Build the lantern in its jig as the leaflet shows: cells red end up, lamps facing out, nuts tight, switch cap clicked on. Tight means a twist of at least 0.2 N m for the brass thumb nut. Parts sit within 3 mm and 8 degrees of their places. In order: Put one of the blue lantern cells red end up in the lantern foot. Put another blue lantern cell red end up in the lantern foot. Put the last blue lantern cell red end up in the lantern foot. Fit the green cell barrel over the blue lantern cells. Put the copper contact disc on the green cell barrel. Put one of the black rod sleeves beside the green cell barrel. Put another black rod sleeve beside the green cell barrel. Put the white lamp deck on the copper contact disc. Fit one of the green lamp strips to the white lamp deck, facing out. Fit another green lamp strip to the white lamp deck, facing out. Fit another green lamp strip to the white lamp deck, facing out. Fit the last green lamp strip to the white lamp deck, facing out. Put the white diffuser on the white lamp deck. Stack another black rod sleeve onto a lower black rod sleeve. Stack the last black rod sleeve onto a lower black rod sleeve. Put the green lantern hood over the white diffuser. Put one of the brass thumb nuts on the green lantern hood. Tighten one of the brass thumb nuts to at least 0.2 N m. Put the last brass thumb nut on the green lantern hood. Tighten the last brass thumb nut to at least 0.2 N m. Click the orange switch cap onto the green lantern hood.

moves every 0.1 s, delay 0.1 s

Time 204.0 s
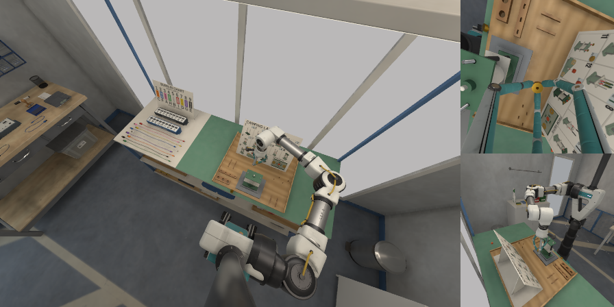C562 R537740363500600501551500586020t500484699i515509699m486508700e600662300

R473459464499476500500t500510497i490494496m511491496
R472462462499476500500t500509498i491495497m509492497
R472467461499477500500e501480500
R473473462499479500500i492494497m510492496e499484501
R477485469499482500500t500509497m511492496
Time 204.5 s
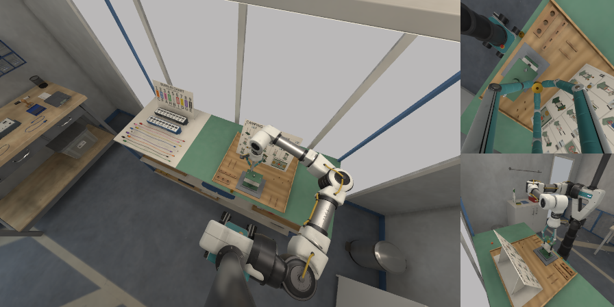C562 R526725347500600500519500598020t500484700i514509699m486508700e601653300

R482496477499486500500
R489505487
R494508493500496500500
R497507497
hold
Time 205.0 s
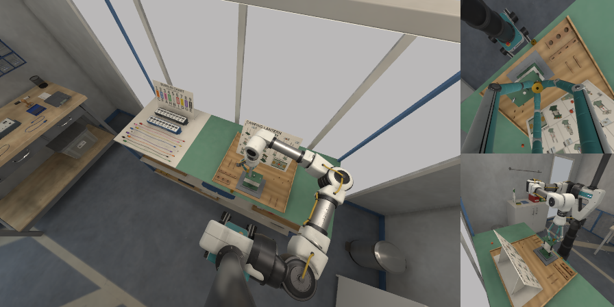C562 R522726341500600500506500600020t500484700i514509699m486508700e600654300

hold
hold
R499499500
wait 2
R499501499
R499502499
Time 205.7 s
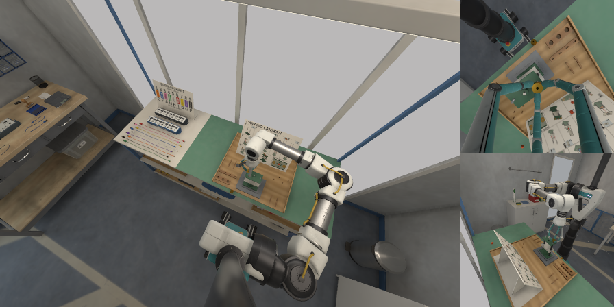C562 R522727341500600500506500600020t500484700i514509699m486508700e600654300

R499503499
R499502499
R499502499
R499503499
R499503499
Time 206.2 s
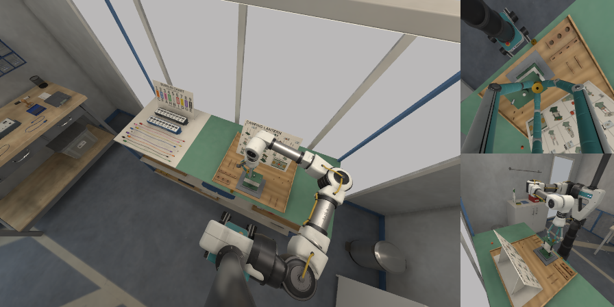C562 R522728341500600500506500600020t500484700i514509699m486508700e600655300

R498504499
R498504500
R498504500
hold
hold
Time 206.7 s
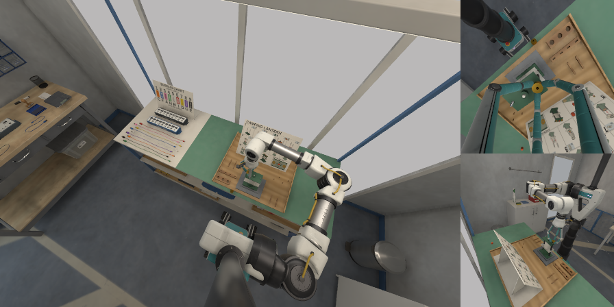C562 R522730341500600500506500600020t500484700i514509699m486508700e600656300

hold
R499501499
R499503499
R499505499
R498504499
R498503499
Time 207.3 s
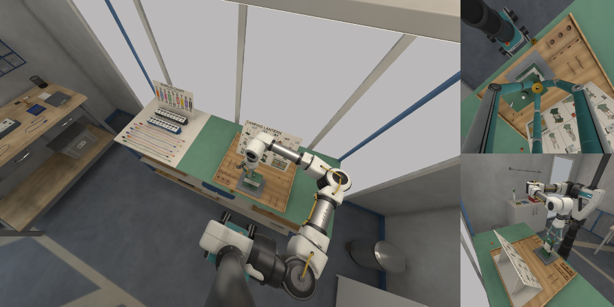C562 R522732341500600500506500600020t500484700i514509699m486508700e600657300

R498501499500503500500
R498500499500523500500
R499499499500545500500
R498499499500562499500
R498499500500569499500
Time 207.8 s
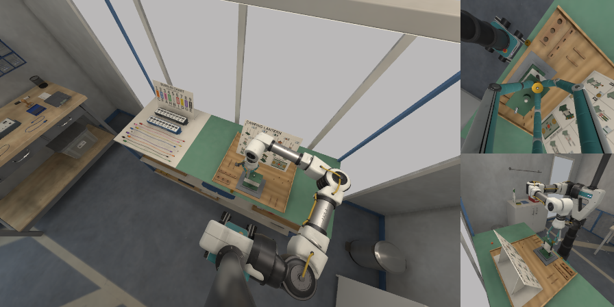C562 R522732341500600500544500590020t500484700i515508699m487509700e600657300

R498499500500571500500m509490496
R498499500500572500500
R499499500500572500500i490494497m510489495
R498499500500572500500t500511497i489493496m512489495
R498499500500572500500t500512496i487492495m513488494
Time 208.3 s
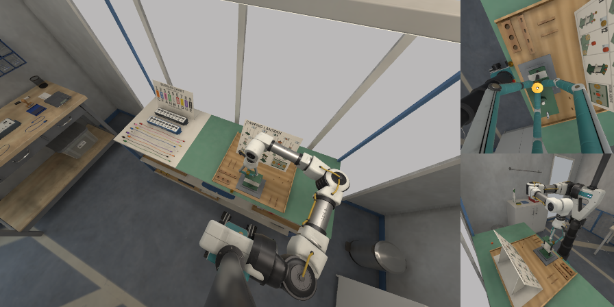C562 R522732341500600500600500508020t500484700i515508699m486508700e600659300

R498499500500572500500e501501499
R498499500500572499500
R498499501500572499500
R499499500500572499500
R499499500500572500500
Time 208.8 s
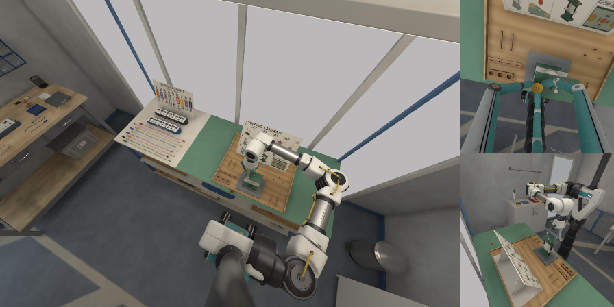C562 R522732341500600500558500418019t500484699i514508699m487508700e600659300

R499499500500572500500
R499499500500572500500
R499499500500572500500
R499499500500572499500
R499499500500572499500e502499499
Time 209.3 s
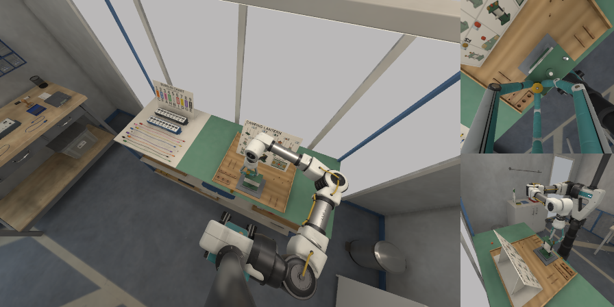C562 R522732342500600500450500413019t500484699i514508699m486508700e600661300

R499499500500572499500
R500499500500572500500
R500499499500572500500
R500499499500572500500
R499499499500568500500
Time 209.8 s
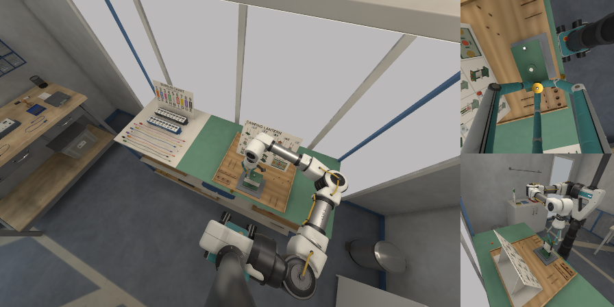C562 R522732342500600500401500489019t500484699i514509699m487508700e600662300

R499500499500549500500
R499500499500527500500
Rt500508498i493496498m509490496
Rt500509497i491495497m510489495
Rt500511497i489494496m512488494
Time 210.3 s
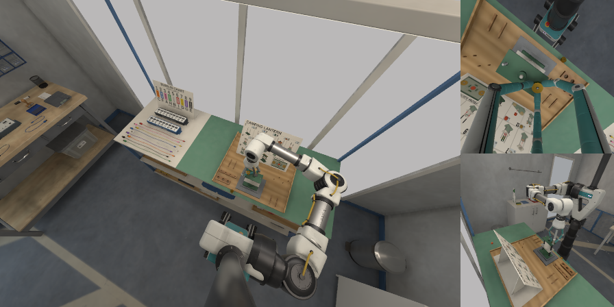C562 R522732342500600500405500532020t500484699i515509699m487508700e600663300

Rt500512496i487492495m513487493
Rt500506498i494496498m507493497
Rt500499500i501500500m500500501
Rm499500500
Rt500498500i501501500m498500500
Rt500498500i502501500m498500500
Rt500497500i502501500m498501500
Rt500496500i504502500m496502500
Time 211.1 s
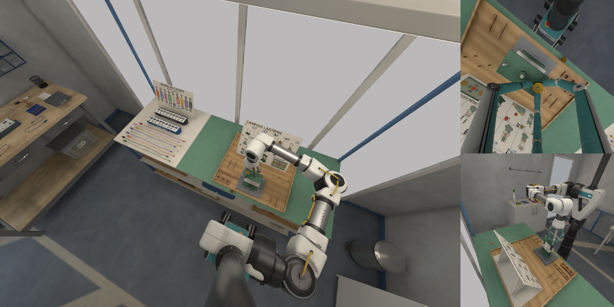C562 R522732341500600500405500532026t500481699i518511699m484509700e600663299

Rt500496500i503501500
Ri501500500
Rt500499500i499499500
R498498499500488500500
R498498499500466500500
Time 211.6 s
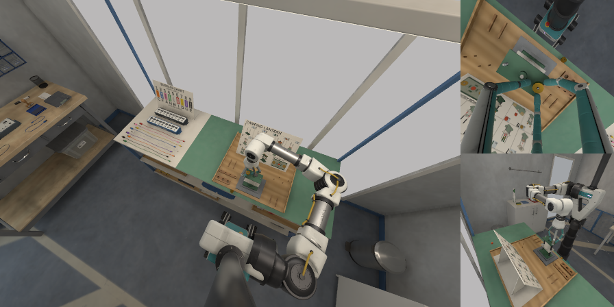C562 R522732341500600500404500529032t500477699i519511699m481511700e600663300

R498498500500445500500
R499498500500433500500
R499498500500430500500
R498497499500429500500
R498497499500428500500
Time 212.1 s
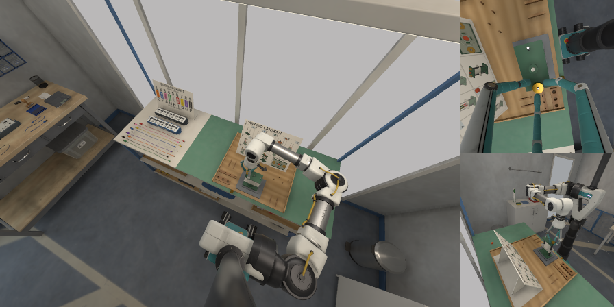C562 R522732341500600500417500445032t500477699i519511699m481511700e600661300

R498497499501428500500
R498498500501428500500
R499499500501428500500
R498499499500428500500
R498499499500428500500
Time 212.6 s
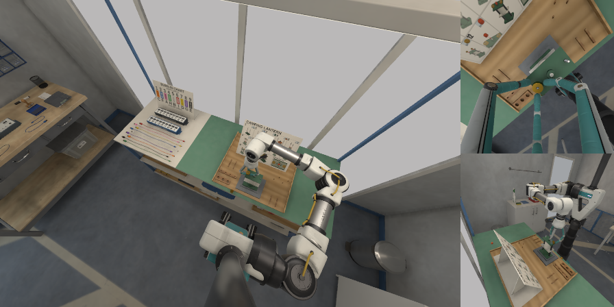C562 R522731342499600500506500400032t500477699i519511699m481511700e600660300

R498499499500429500500
R499500500501429500500
R499500500501428500500
R499499499500428500500
R498499499500428500500
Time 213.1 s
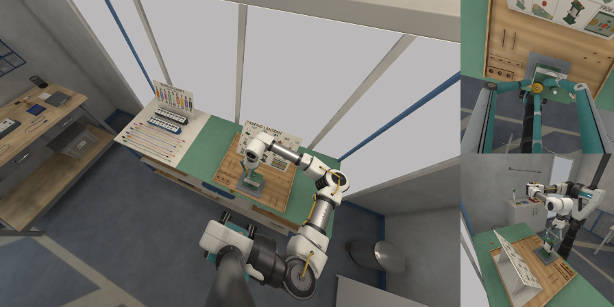C562 R522732342500600500589500454032t500477699i519511699m481511700e600659300

R498499499500428500500
R498499500500428500500
R499499499500428500500
R499499499500429500500e500495500
R499499499500429500500
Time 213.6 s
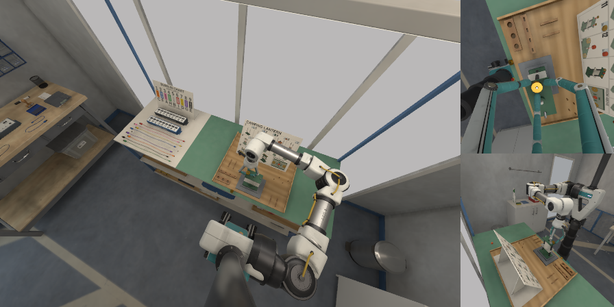C562 R522732341500600499585500553032t500477699i519511699m481511700e600658300

R498499500500429500500
R498500499500428500500
R498500499500428500500
R499501499500428500500
R499501499500428500500
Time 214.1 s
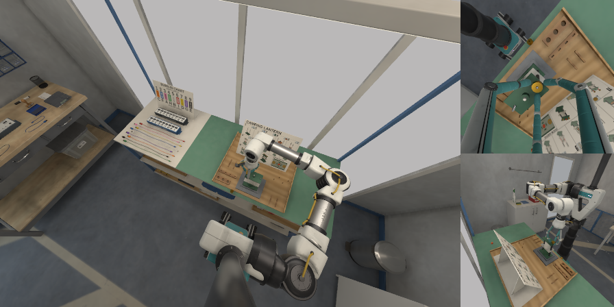C562 R522732341500600500498500600032t500477699i519511699m481511700e600657300

R499501500500428500500
R498500500500441500500
R498500500500463500500
hold
R499499499500495500500
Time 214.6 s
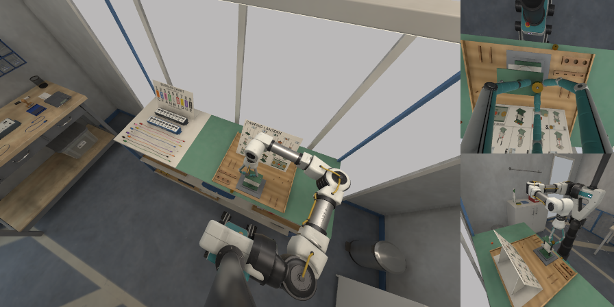C562 R522732341500600500432500573032t500477699i519511699m481511700e600657300

hold
hold
Rt500505500i496498500m505497499
hold
Rt500505500i496498500m505497500
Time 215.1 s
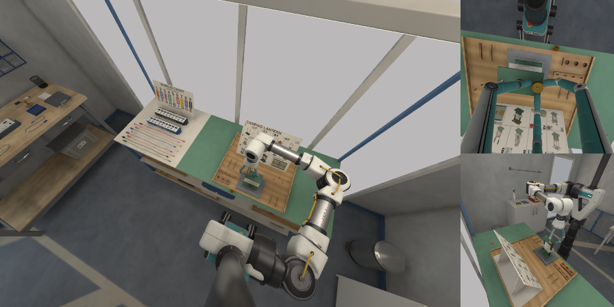C562 R522732341500600500431500573025t500481699i517510699m484509699e600657300

Rt500505500i496497500m504498500
Rt500505500i501500500m504498500
Rt500502499i498498499m502499499
Rt500505498i492495497m507495497
Rt500508497i488493496m510494496
hold
Ri490495497
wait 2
R498499499500523500500
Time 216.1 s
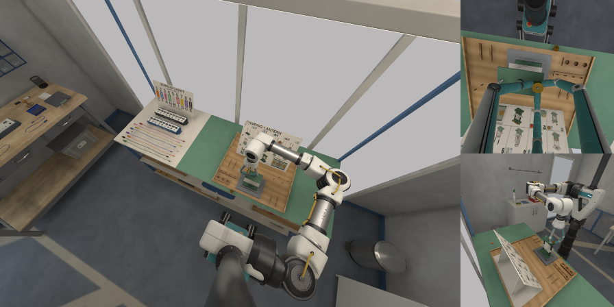C562 R522732341500600500431500573020t500484699i515509699m487508699e600657300

R498499499500546500500
R498499499500564500500
R499499499500570500500
R498499499500571500500i489497497m509493497
R498499498500572500500e501501499
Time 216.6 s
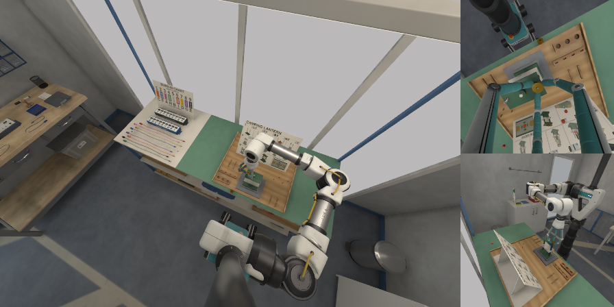C562 R522732341500600500505500600020t500484699i516508699m487508699e600658300

R498499499500572500500t500508497i487496496m510492496
R498499499500572499500t500509497m511492496
R498499499500572500500t500510497i486494495m513491495
R498499499500572500500i485494495m514491495
R498499499500572500500
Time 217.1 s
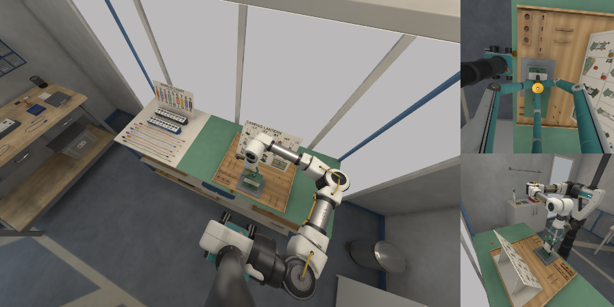C562 R522732341500600500588500547020t500485699i515509699m487508699e600659300

R498499500500572500500
R498499500500572500500e500499500
R498499500500572500500
R498499500500571500500
R498499500500571500500
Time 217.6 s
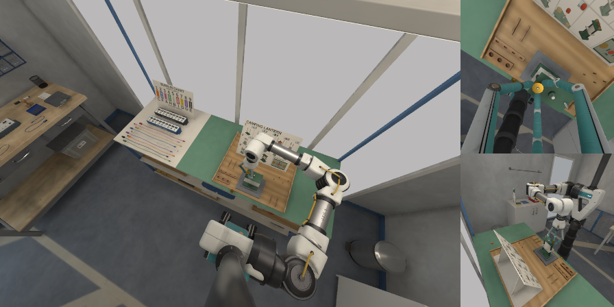C562 R521732341499600500585501448020t500485699i515509699m487508699e600658300

R498499500500572500500
R498499500500572500500t500506498i489497496m509493496
R498499500500572500500t500507498i487496496m510492496
R499499500499572500500t500509497i486495495m512491495
R499499500499572500500i485495495m513491495
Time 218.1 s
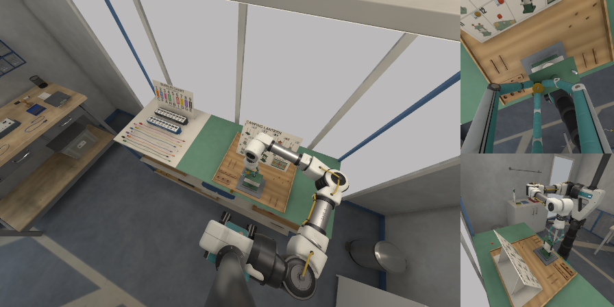C562 R521732341500600500499500400020t500484699i515509699m486508699e600660300

R499499500500572500500t500508498i487495496m512492496
R499499500500572499500t500507498i488496497m510493496
R499499500500572499500
R499499500500572500500t500508498i487495496m512492496
R499499500500572500500t500509497i485495495m513491495
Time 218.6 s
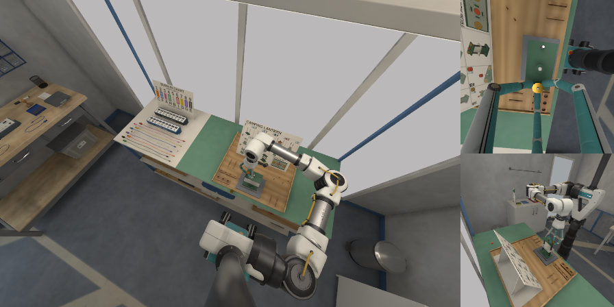C562 R522732342500600500413500450020t500484699i515509699m487508699e600662300

R499499500500572500500t500508497i486495495m512492495
R499499500500568500500t500507498i488496496m510493496
R499499500500549500500
Rt500506498i489497496m509494496
Rt500508498i488496496m511493496
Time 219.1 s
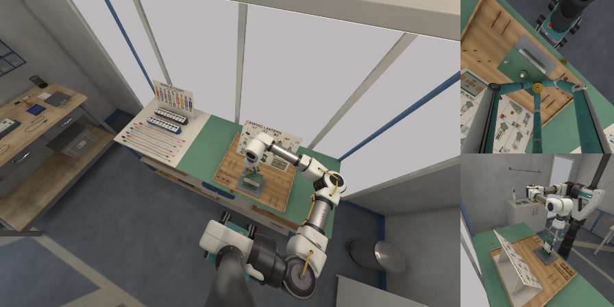C562 R522732342500600500405500530020t500484699i515509699m486508699e600664300

Rt500507498i489497496m510494496
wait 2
Rt500503499i494498498m505497498
Rt500500501i500500501m500499500
Rt500499500i501500500m499500500
Rt500498500i501501500m498501500
Rt500498499i501501499m498501500
Rt500497500i501502500m497502500
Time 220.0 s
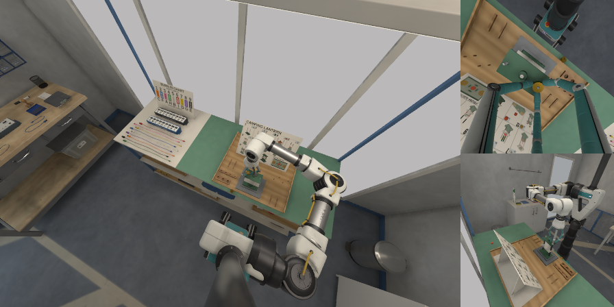C562 R522732342500600500405500532025t500482699i518510700m485509699e600664300

Rt500497500i502502500
Rm498501500
Ri501500500m498501500
Rt500499500i499499500
R499499499500488500500i499499500
R498499499500466500500
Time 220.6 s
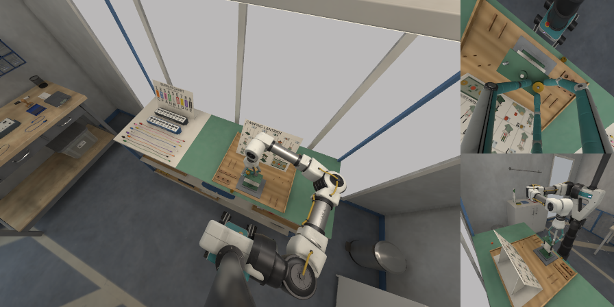C562 R522732342500600500404500529031t500478699i519511699m481511699e600664300

R498498499500445500500
R498498499500433500500
R498498499500430500500i501500500
R498498499500429500500
R498498499501429500500e502492499
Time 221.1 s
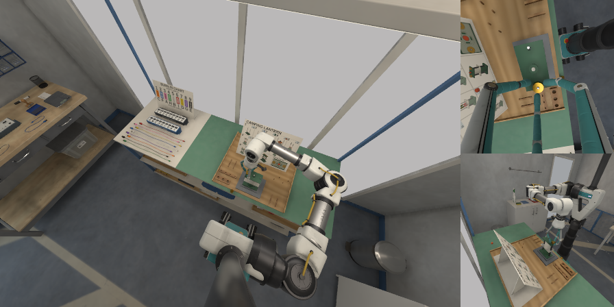C562 R522731342500600500417499445032t500478699i519511699m481511699e600662300

R498498499501428500500
R498498499501428500500
R498499499500428500500
R498499499500428500500
R498500499500428500500
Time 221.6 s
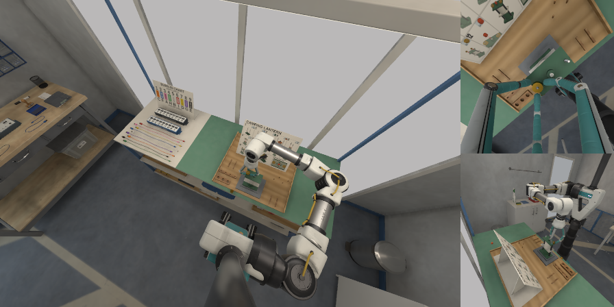C562 R522732341499600500505500400032t500478699i520511699m481511699e600660300

R498499499501428500500
R499499499501428500500
R499499499500428500500
R499499499500429500500
R498499500500429500500
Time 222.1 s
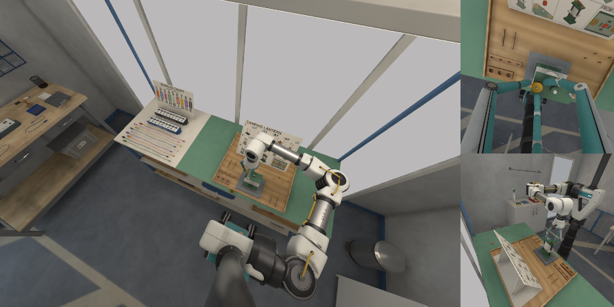C562 R522732341500600500589500454032t500478699i520511699m481511699e600659300

R498499500500429500500
R498499500500428500500
R499499499500428500500
R499499499500428500500
R499499499500428500500
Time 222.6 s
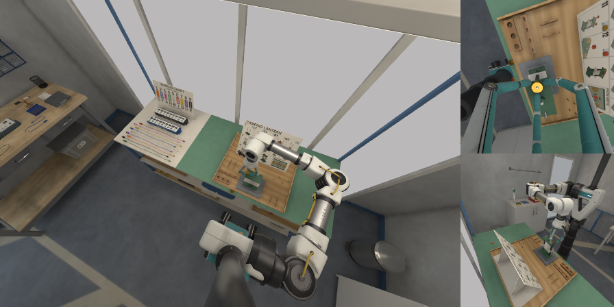C562 R522732341500600499585500552032t500478699i520511699m481511699e600658300

R499499499500428500500
R498500500500428500500
R498501499500428500500
R499501499500428500500
R499501499500429500500
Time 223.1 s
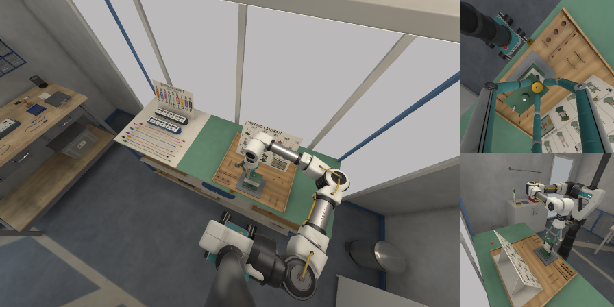C562 R522732341500600500498500600032t500478699i520511699m481511699e600658300

R499500500500429500500
R499500500500441500500
R498500500500462500500
hold
hold
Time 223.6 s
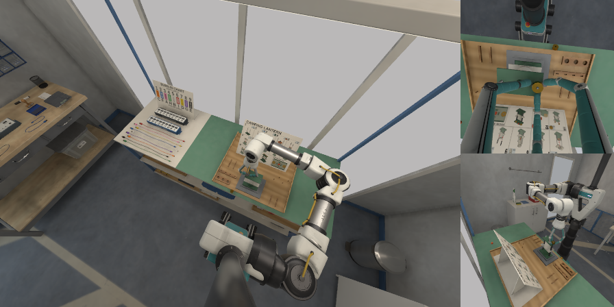C562 R522732341500600500432500573032t500478699i520511699m481511699e600658300

hold
hold
R499499499t500505500i496498500m504498500
hold
Ri496498500m504498500
Rt500505500i496498500m504498500
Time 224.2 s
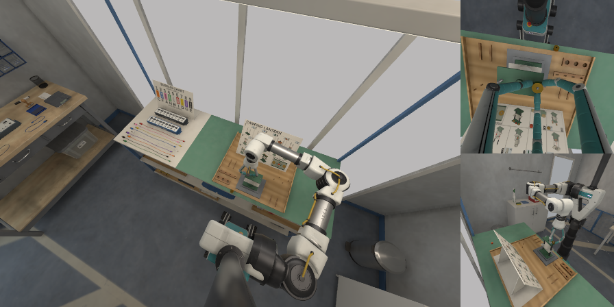C562 R522733341500600500431500572023t500483699i516509700m485509700e600658300

Ri496498500m504497500
Rt500501499i498499499m502499499
Rt500504498i493496497m507496497
Rt500509497i488493495m512493495
Rt500511497i486492495m514492495
Ri486492495
hold
Rt500509497
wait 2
R498499499500523500500
R498499499500546500500e500498500
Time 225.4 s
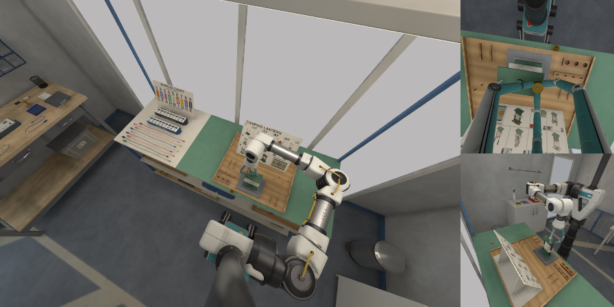C562 R522733341500600500435500576019t500485699i515508699m486508699e600658300

R498499499500564500500
R498498498500570500500
R498498498500571500500
R498499499500572500500
R498499499500572500500
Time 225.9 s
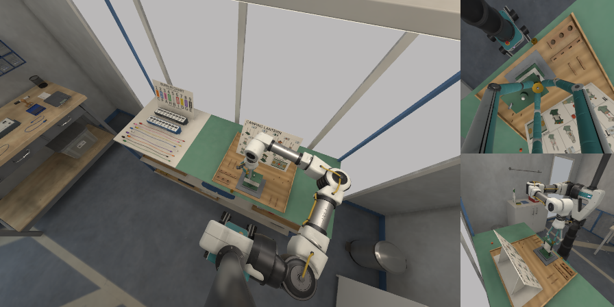C562 R522732341500600500525500597019t500485699i515508699m487508699e600657300

R497499499500572500500
R497499499500572500500
R497499499500572500500
R498499500500572500500
R498499500500572500500
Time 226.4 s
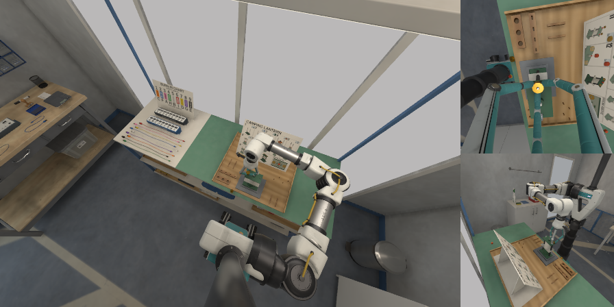C562 R521732341499600500596501527019t500485699i515508699m487508699e600658300

R498499500500572499500
R498499500500572499500
R498499501500572499500
R498499501500572500500
R498499501500571500500
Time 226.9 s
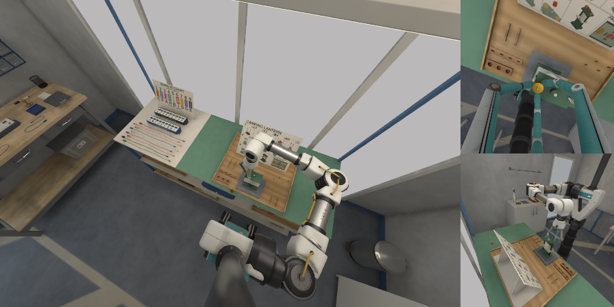C562 R521732341500600500573500431019t500485699i515508699m487508699e600659300

R499499501500571500500
R499499500500572500500
R499499500500572500500
R499499500500572500500
R499499500500572499500i485494495
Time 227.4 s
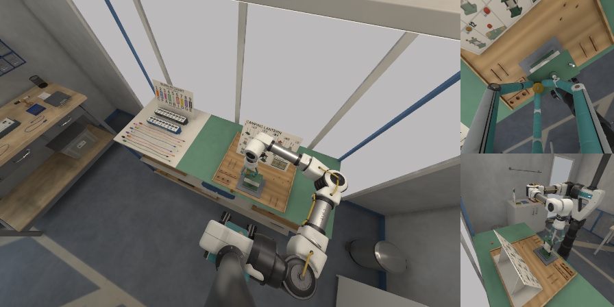C562 R521732342499600500478500402019t500485699i515508699m487508699e600661300

R500499500500572499500
R500499500500572500500
R500499499500572500500e502501498
R500499499500572500500
R499499499500572500500
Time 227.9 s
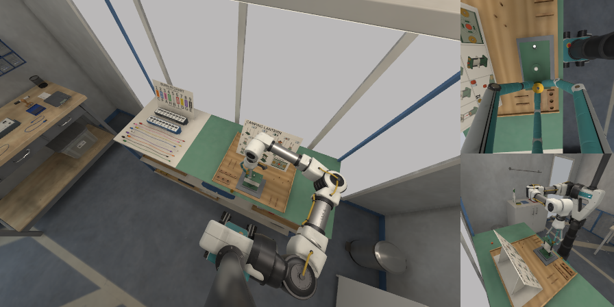C562 R522733342500600500402500479019t500485699i515509699m487508699e600663300

R499499499500568500500
R499498499500549500500
hold
hold
hold
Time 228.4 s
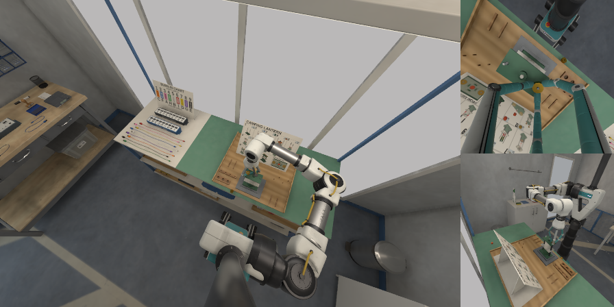C562 R522733341500600500405500531019t500485699i515509699m487508699e600664300

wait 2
Rt500504499i492496498m506496498
Rt500501500i500500501m500500501
Rt500499500i501500500m499500500
Rt500498500i501501500m499501500
Rt500498499i501501499m498501499
Rt500497499i502501499m498501499
Rt500497500i502502500m497502500
Rt500497501i502501500
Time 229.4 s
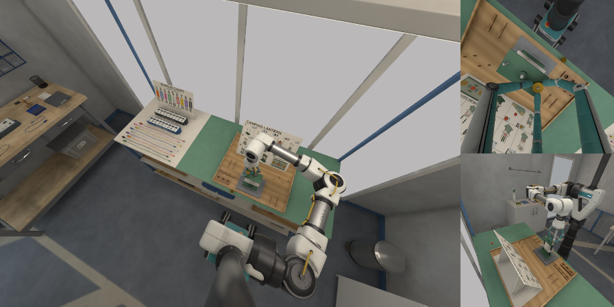C562 R522732342500600500405500531028t500481698i518511699m483510699e600664300

R499499499500488500500t500498501m498501500
R498499499500466500500
R498498499500445500500t500499500m499500500
R498498499500434500500
R498498499500430500500
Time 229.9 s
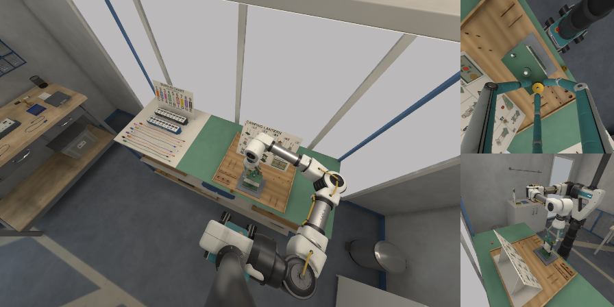C562 R522732341500600500402500482031t500478699i519511699m481511699e600663300

R498498499500429500500
R498498499500428500500
R498498500500428500500
R498499500501428500500
R498499500501428500500
